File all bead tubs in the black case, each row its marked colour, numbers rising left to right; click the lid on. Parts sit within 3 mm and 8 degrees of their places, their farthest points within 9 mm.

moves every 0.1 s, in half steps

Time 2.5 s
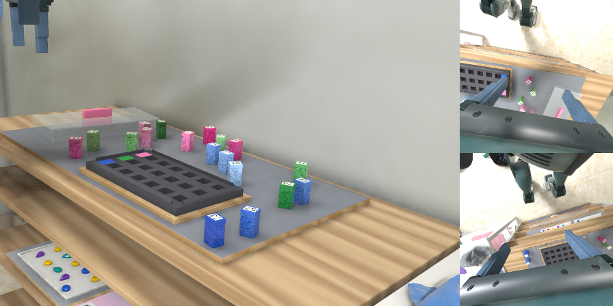C516 R434510409500600500436500577110e481468351 L403529504500600501436499577110e329485509

hold
B504502496
B515508487
B529515475
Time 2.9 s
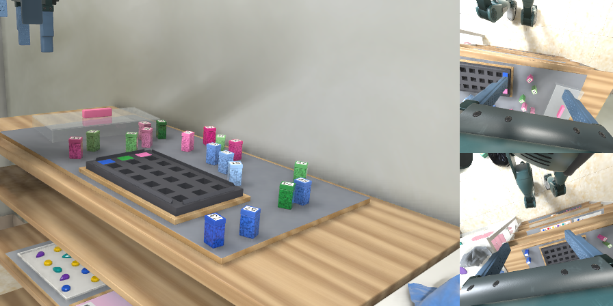C516 R435509410500600501438499579110e481468351 L407528506500600501437499578110e332485512

B542521465
B550524459
B552525457
B548524460
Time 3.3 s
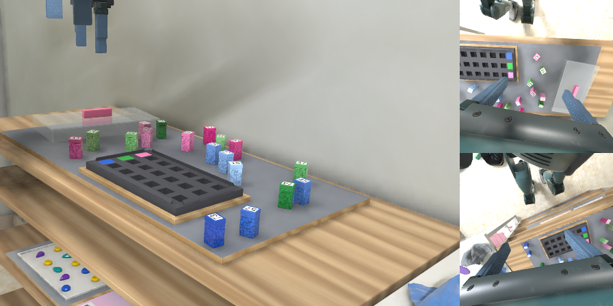C516 R448510423500600500448500585110e486468358 L431529522500600501447499585110e355485534

B539520467
B526513477
hold
hold
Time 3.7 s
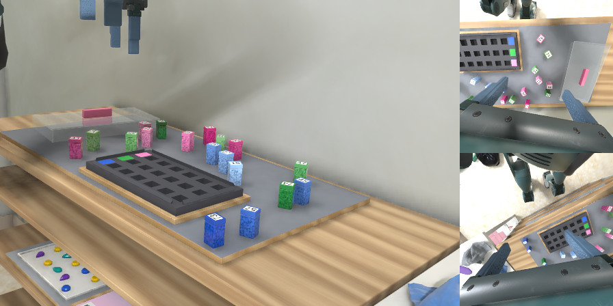C516 R455510428500600500453500588110e489468362 L443529527500600501452499588110e372485547

hold
hold
hold
hold
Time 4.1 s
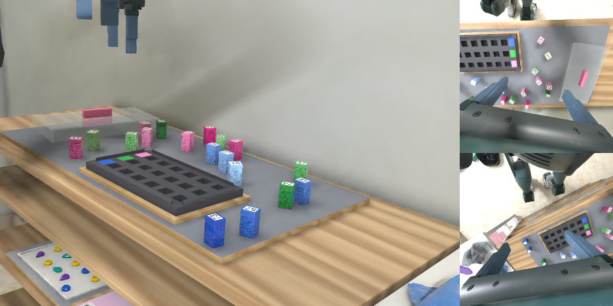C516 R454510427500600500452500588110e489468362 L443529527500600501452499587110e371485546

hold
R506510514501512499460
R514522531504526499460
R527540558509550497460
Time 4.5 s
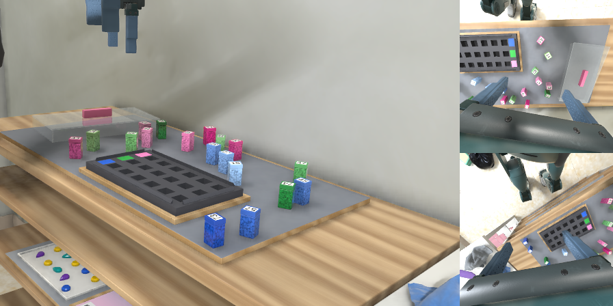C516 R456512432501600502464498593096e489468363 L443529527500600501452499587110e371485546

R535554581513570496460
R542564596516582496460e500498557
R545568602518586496460
R546570603520588497460
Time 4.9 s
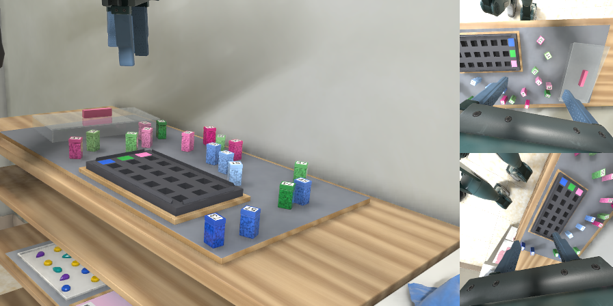C516 R465526451508599511521488597060e490468374 L443529527500600501452499587110e371485546

R546570603521588502500
R546570603524588504500
R546570603525588506500
R546570603527588507500e491526576
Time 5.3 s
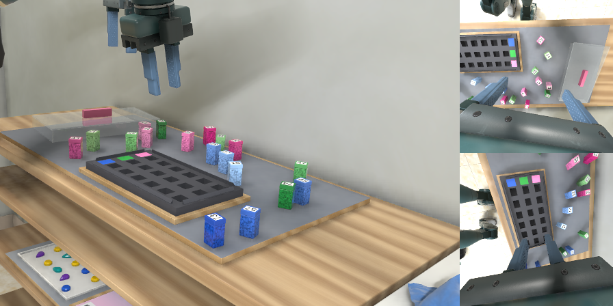C516 R475540472514597519574477563034e490473389 L443529527500600501452499587110e371485546

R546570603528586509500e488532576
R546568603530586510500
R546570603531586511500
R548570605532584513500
